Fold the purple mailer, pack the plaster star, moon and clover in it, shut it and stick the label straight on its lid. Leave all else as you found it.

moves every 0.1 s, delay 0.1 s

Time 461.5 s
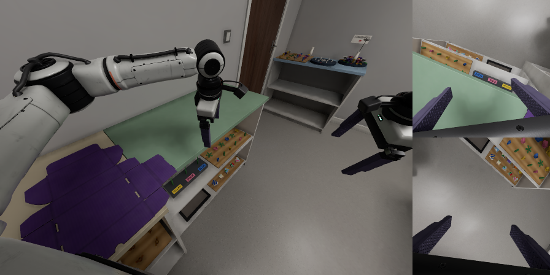C542 R610585322507597524525475593128e626515234 L506585350506597525475526407128e430527313 E515542

B477498573
B476498576
R500499500 B476498579
B475498581
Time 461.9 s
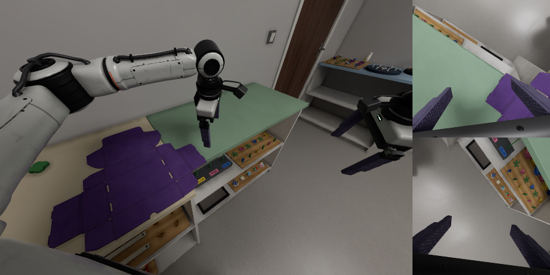C542 R610585323507597524525475593128e626515234 L506585350507597525475526407128e430527313 E515542

B475498582
R500500500 B475498581
B475498581
L500500500 B475498580
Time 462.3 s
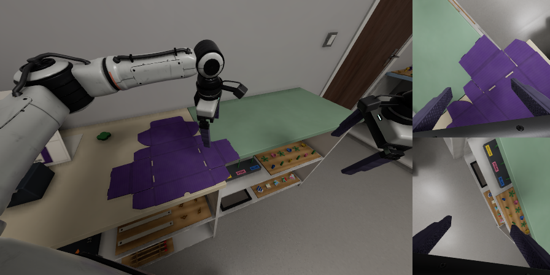C542 R610585323507597524525475593128e625515237 L506585350507597525475526407128e426527309 E515542

B475499578
B476499575
B477498572
B479498568
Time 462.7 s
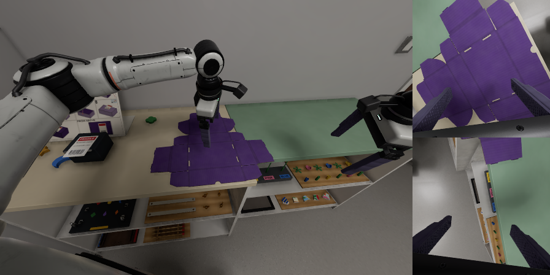C542 R610585323507597524525475593128e626515234 L506585350507597525475526407128e430527313 E515542

B480499564
B482499559
R500500499 L500500500 B484499553
B486499546
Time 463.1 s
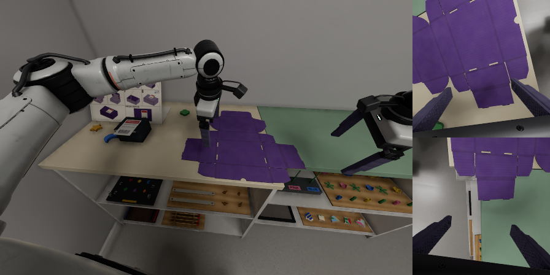C542 R610585323507597524525475593128e626515234 L506585350507597525475526407128e430527313 E515542

B487500540
R501500500 L501500500 B489500533
B492500526
B495500518
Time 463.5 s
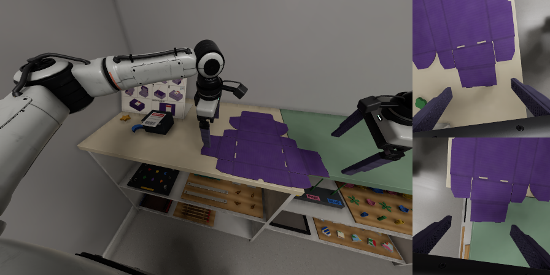C542 R610585322507597524525475593128e626515234 L506585350507597525475526407128e430527313 E515542

R502501500 L502500500 B497500510
hold
R500500499
hold
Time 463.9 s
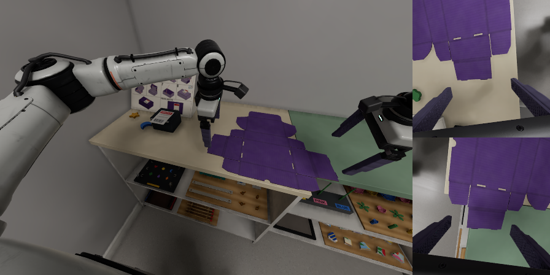C542 R610585322507597525525474593128e626515234 L507585350507597525475526407128e431527313 E515542

hold
hold
hold
R506505512504500499460 L506505513504500499460
R512510525509500498460 L512510526508500498460
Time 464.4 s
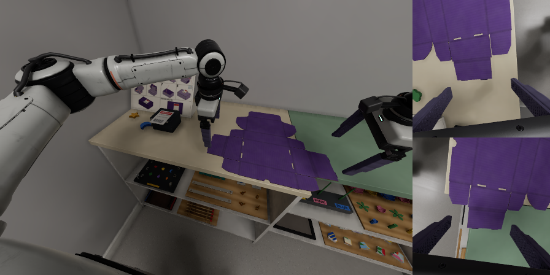C542 R610585322507597525525474593128e626515233 L507585350506597525475526407128e431527313 E515542

R514513530510500497460 L514513531510501497460
R514512530510501497500 L514512530511501497460
R513511529511501497460e499506507 L512512530510500497460
R514512529511500497460 L513511530510500497460
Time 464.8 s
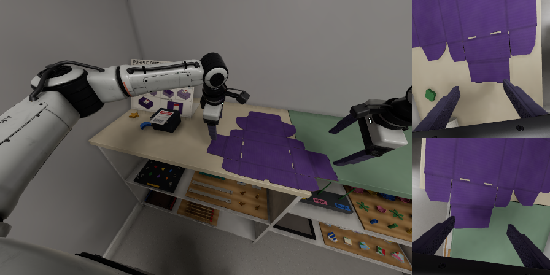C542 R616590334510592537525461589103e626519236 L512590362510592538475539411088e434531314 E515542

R514512529511500497460 L514512531511501497460
R514512529511501497460 L514512530510501497460
R512514527510501497460 L513514528509501497460e511510501
R511518525508500497476 L511517526509500497460e510511501
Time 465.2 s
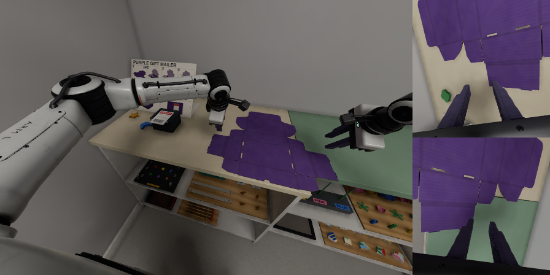C542 R622595347514584552523446581024e626523240 L518595376514585551477553418048e439536314 E515542

R509526520506500498500 L508525521506500498460
R506533514 L506532516504500499464
R503534507e495514511 L504535509
R501531503501500500500e496511508 L501533503
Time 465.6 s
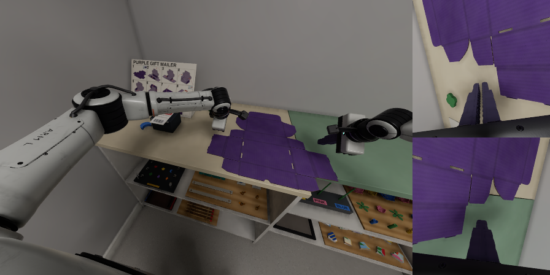C542 R626607356517579559522439576000e624529246 L522606385516579559478561424006e444543314 E515542

R500523501 L500524500
R500515500 L500515500
R500507500 L500507500
hold
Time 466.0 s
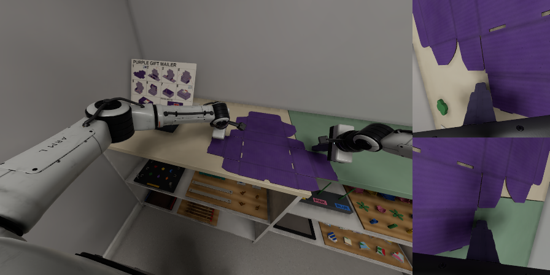C542 R626617357517579559522438576000e623533249 L523617386516579559478562424000e446548314 E515542

hold
R497503493 L497502494
R492502486e508503488 L491501487
R479501480e509502485 L478501481499500500500
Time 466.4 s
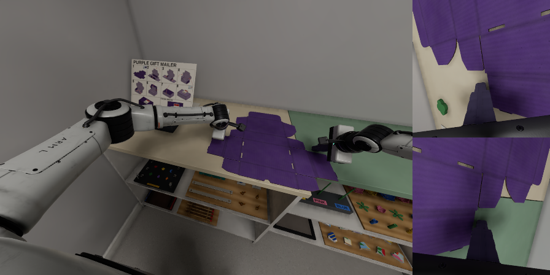C542 R625617356517578560521438575000e623533248 L522617386517578560478562425000e445548314 E515542

R466501477e506500490 L466501479
R460502478 L460501479
R460501479 L459501480e458492494
R461501479 L460501480
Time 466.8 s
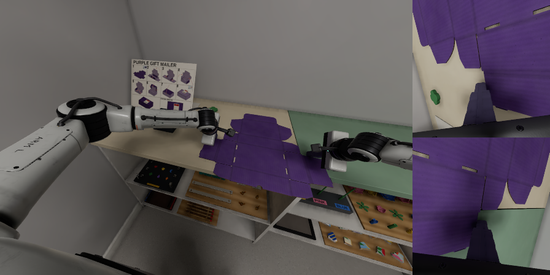C542 R613617348517578560522438575000e626534243 L510617377517578560479562425000e429547313 E515542

R460502479 L461501480
R460502480 L462501480
R463502480499500500500 L464501481
R475502482e497498505 L476501483
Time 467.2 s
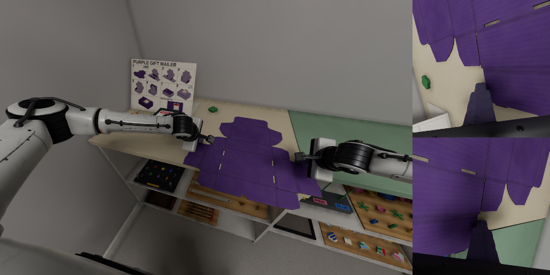C542 R596616339517578560522438575000e626534243 L492616368517578560479562425000e411545308 E515542

R488502485 L489501487
R496503492 L497501492
R499500496499500501500 L500499497
R497485496498499503500 L502488501499501500500
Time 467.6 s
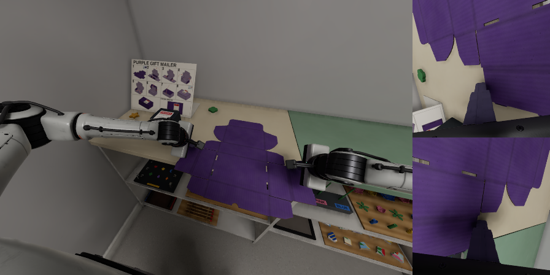C542 R589616333517578560522438575000e626534243 L485617362517578560479562425000e404545304 E515542

R492471493497498506500 L506476503498501499500
R482475480496497511500 L513477497494501497500
R471489465495495517500 L520487490490503495500
R466496460494494520500 L526495485488504493500
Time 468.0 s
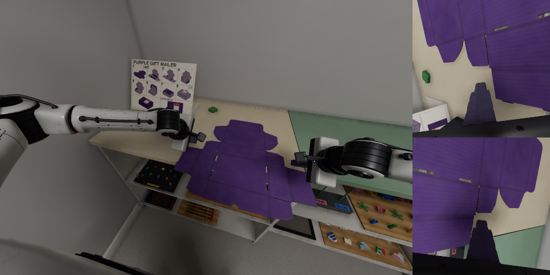C542 R584608328508582557525443578000e628530237 L488609362519581556479559422000e404541305 E515542

R465497458494494520500e511504466 L530498482487504491500
R464497458494494521500e509504467 L531500481486504491500e509499506
R464498458493493521500 L530500481485504492500
R464498458493493521500 L530499481485504492500
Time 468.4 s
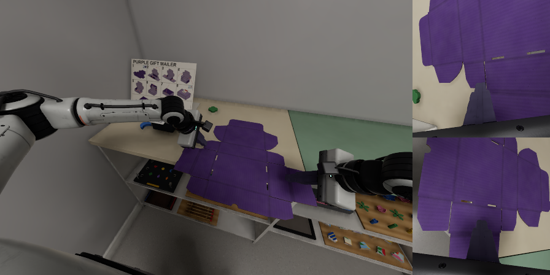C542 R569606309478584549533459585000e634532222 L501608354532587537480545413000e408540307 E515542

R464498457494494521500 L530501481485505491500
R465497458494494520500 L530501481486505491500
R465499460494494520500 L530500480486504491500
R467509470497495517500 L530500481486504491500
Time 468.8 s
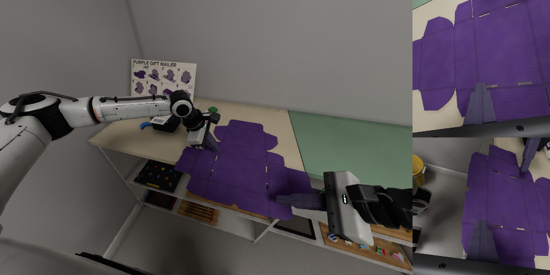C542 R553605291449577538534478591000e635537209 L514608346545588515478527406000e414543309 E515542

R469519482501498512500 L529500482486504491500
R474526494505500507500 L526501484488503493500e514510503
R479528501506501504500 L522501486490503494500e515510503
R482528503507502503500 L519502488491503494500e511511501
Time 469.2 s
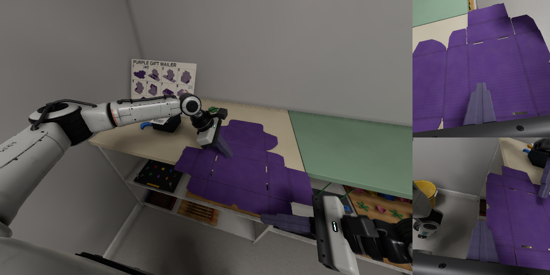C542 R541610282434566535534485593000e635541208 L525608339555583496476511404000e420549311 E515542

R486528506507503501500 L515505491493502496500
R489529508507503501500 L512506493495501497500
R493525513506503500500 L510509495
R496518519504502500500 L508513497499500499500
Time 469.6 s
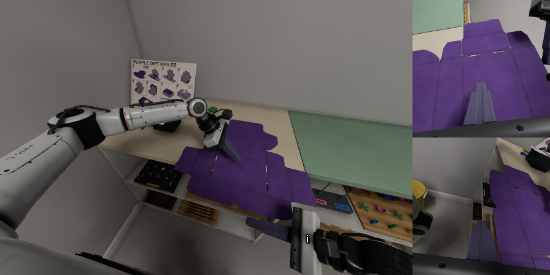C542 R533625284433559545538476589000e634552215 L534610334561577483472501404000e425553311 E515542

R499510518503501500500 L505512499
R500504509
hold
hold
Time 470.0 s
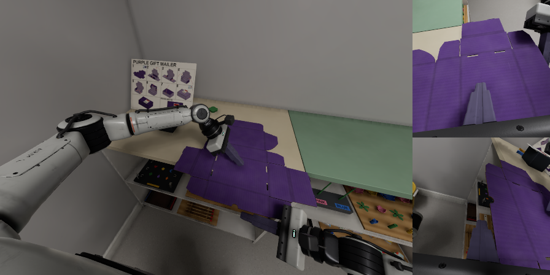C542 R532630290433556549540472587000e632559218 L536614333562576482472500404000e428556311 E515542

hold
R503501499 L502504499
R505500497 L505508497
R507500497 L507510496500501500500
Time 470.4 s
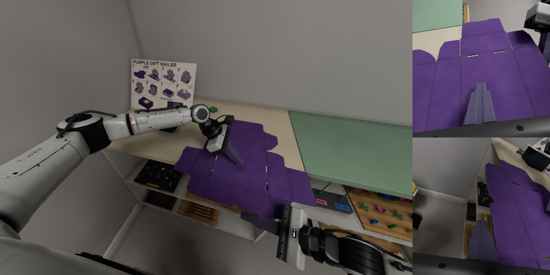C542 R532630290433556549540472587000e632559217 L537614333562577482472500404000e428556311 E515542

R506498497 L506508498
R503489498 L504509498
R501478499499500499500
R501472501498500498500
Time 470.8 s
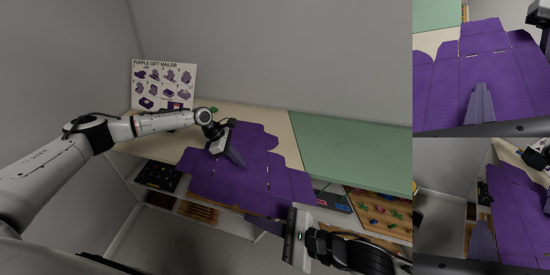C541 R535628289433556549540472587000e633556216 L539616332562576482472501404000e430557312 E515542

R501469505496500498500e502472510
R502468511493499496500e501465519
R503469517491498493500
R505475521490497492500
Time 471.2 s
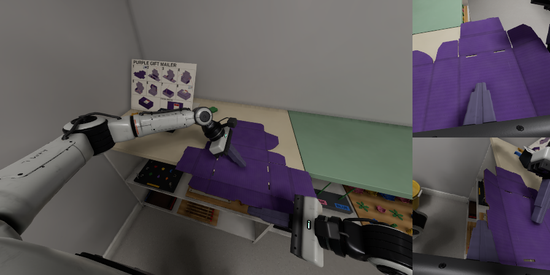C541 R535615291436563545538476589000e634544219 L539616333563576483472501404000e430557312 E515542

R506479525490498492500
R508483529490498492500
R508488531489498493500
R507494530489498493500
